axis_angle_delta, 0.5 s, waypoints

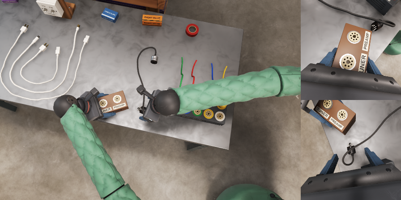R 905 257 80, 31 22 -93, 59 -81 0, 82. L 1016 380 21, -12 -62 -77, -98 19 0, 78. Camera 717 365 967, 23 -15 -96, -54 -84 1

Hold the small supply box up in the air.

right position: 0.0 0.0 0.0
left position: -0.2 0.0 -0.2; rotation: -0.94 0.14 0.32 15.4; gripper: 7.7
